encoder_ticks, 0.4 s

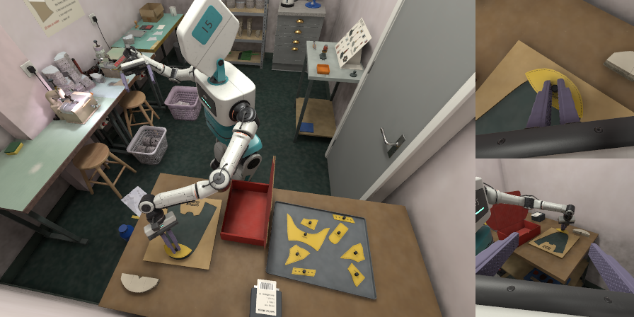R joints 28 59 15 99 -44 94 -39, 393 -278 428, 14 96 -23, 98 -16 -10, 128. L joints 68 35 -70 56 -139 98 110, 580 468 73, -3 54 -84, 100 6 0, 12. Torso joints 384. Base. Camera 477 860 1078, -31 -53 -79, -85 53 -2
2364,2723,2219,3173,1542,3114,1609,128,2827,2450,1252,2686,469,3163,3304,12,384,0,0,2048

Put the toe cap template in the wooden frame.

2364,2723,2219,3173,1542,3114,1609,128,2806,2418,1249,2625,463,3134,3330,0,384,0,0,2048
